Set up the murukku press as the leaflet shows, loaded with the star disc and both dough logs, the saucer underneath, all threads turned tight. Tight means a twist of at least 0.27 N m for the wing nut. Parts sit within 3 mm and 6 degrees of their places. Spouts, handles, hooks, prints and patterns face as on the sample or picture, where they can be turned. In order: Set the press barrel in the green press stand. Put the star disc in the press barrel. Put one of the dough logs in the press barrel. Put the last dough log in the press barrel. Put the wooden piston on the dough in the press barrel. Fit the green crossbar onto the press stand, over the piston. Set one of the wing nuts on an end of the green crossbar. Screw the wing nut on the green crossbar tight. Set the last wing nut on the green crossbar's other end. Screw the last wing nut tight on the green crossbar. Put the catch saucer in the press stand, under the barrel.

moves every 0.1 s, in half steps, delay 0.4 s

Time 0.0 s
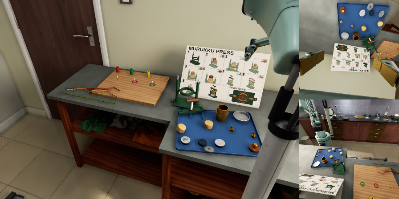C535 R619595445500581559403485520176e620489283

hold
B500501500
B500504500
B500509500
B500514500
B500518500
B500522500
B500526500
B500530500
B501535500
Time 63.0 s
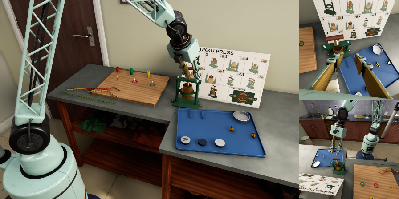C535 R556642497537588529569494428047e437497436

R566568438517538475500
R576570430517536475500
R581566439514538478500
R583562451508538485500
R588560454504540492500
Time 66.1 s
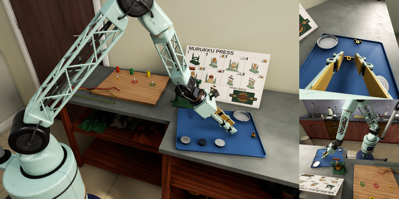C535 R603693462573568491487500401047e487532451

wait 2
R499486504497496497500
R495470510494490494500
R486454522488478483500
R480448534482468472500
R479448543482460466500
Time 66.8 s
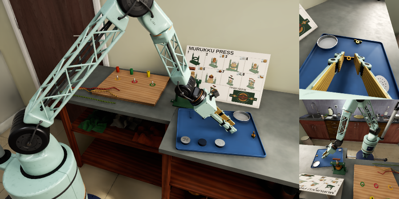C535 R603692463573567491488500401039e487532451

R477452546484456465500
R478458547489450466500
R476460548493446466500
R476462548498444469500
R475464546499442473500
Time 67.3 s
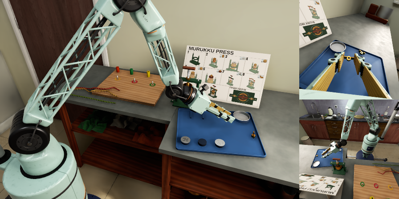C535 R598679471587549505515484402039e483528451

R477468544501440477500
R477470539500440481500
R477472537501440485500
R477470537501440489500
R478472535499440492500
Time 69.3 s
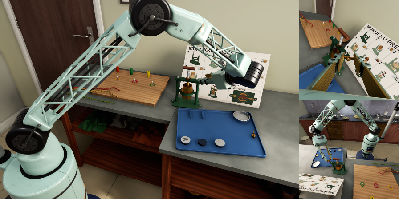C535 R574647512464556575582480554039e503543432

R491500511491486503500
R496504508497494503500
R499504503499498503500
hold
hold
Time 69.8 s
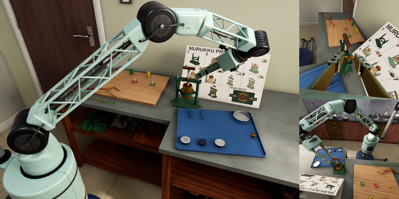C535 R571644518445568548565499576039e507554447

hold
R500504500
R500510500
R500512500
R500508500
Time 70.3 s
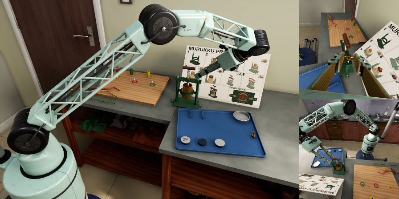C535 R570645519444568547565500576039e508555448

hold
hold
R502504499
R502502499
R502504499
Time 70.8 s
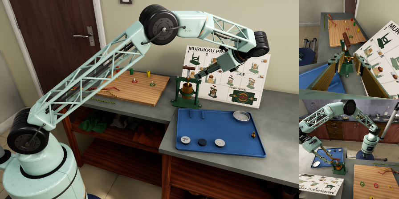C535 R570646519444568548565500576039e509556448

R502506499
hold
R502508499499500498500
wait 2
R502504499
R502502499
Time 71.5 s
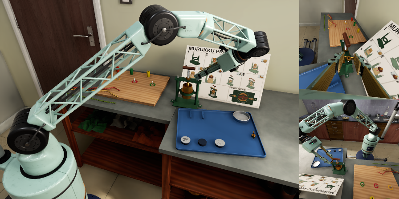C535 R570646519444568548565500576039e509556448

R502504499
R502506499
hold
R500502500
hold
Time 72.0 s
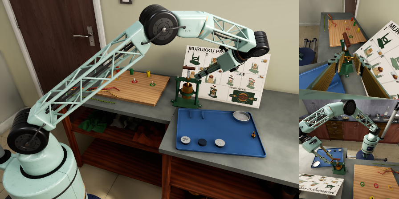C535 R571646518444568547565500576039e509556448

hold
R500502500
R500506500
R498506501
R498504501500500500510
R498500501500500500506
hold
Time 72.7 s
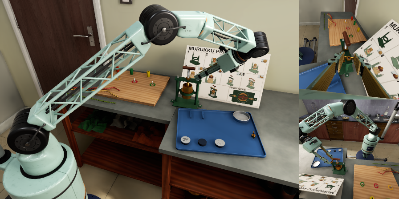C535 R571647518444568547565500576039e509556448

R500500500
hold
hold
R503494497
R508490493
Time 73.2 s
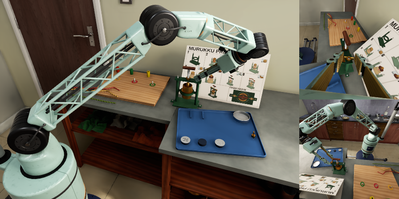C535 R571648519444568547565500576046e509556448

R511490490
R511494490
R508496493
hold
hold
R500502500500500500460
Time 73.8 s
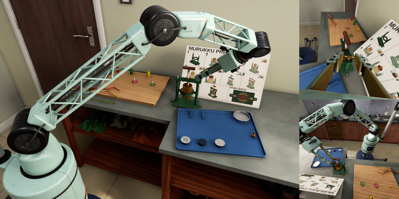C535 R572646517444568547565500576046e510557447

R500500500500500500460
R500500500500500500460
R500500500500500500469
hold
hold
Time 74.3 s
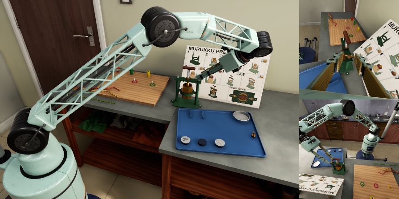C535 R573646516444568547565500576038e510558447

R496500499
R480502496
R464502493
R461498503
R468498513
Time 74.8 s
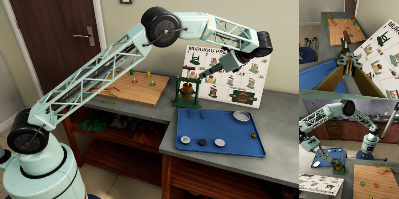C535 R573646516444568547565500576000e510557447

R477500527
R490502533
R507502534
R523502530
R532504525
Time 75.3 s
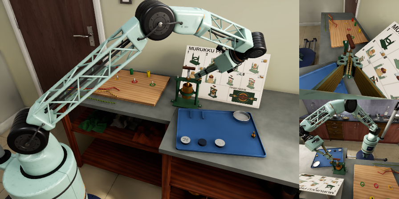C535 R565646517445568548565500576000e504550447

R534504518
R533502504
R530502490
R521504474
R509504463
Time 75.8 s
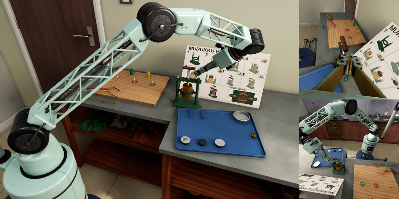C535 R569646524444568546564501577000e509557452

R495502461
R487500467
R477500476
R470502487
R467500503
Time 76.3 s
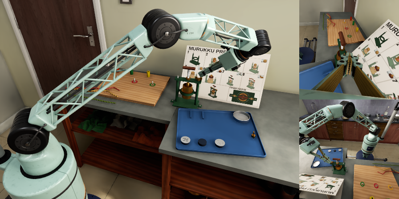C535 R574646519444568547565500576000e510559448

R468500513
R475502525
R483502531
R493502523
hold
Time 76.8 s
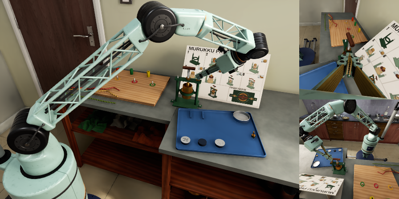C535 R567646516445568548565500576000e505551446

hold
hold
hold
R512500511
R523500520
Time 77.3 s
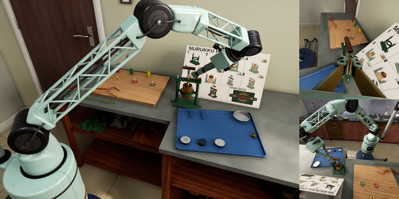C535 R564646521444568547565500576000e504550449

R533502523
R534502518
R532504508
R530502494
R522502478
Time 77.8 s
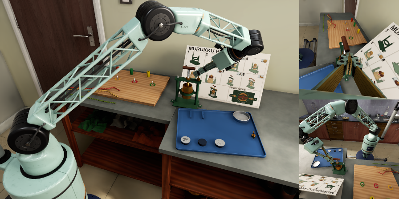C535 R567646523444568547564501576000e506553450

R509504465
R499504460
R490502463
R478500473
R469500483
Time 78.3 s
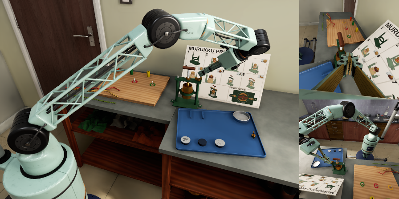C535 R574647521444568547565500576000e511560450

R466500499
R468500511
R474500523
R484502533
R501502534
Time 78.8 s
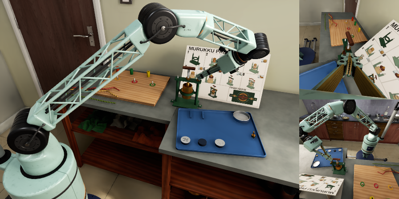C535 R568647515444568548565500576000e507552446

R518502530
R530502526
R532502521
R535502509
R532500495
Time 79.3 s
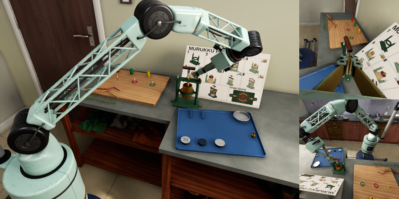C535 R566647522444568547565500576000e506552450

R523502480
R512504466
R501502460
R492502463
R480500471
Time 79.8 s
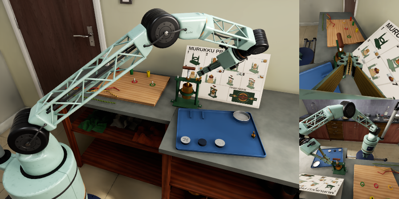C535 R573647523444568546564501577000e511561451

R472502480
R467500496
R468500506
R480500509
hold
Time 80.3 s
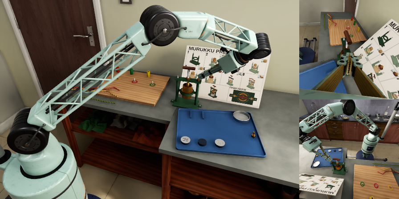C535 R570647515444568548565499576000e508554446

hold
hold
R492502513
R487500525
R496500533
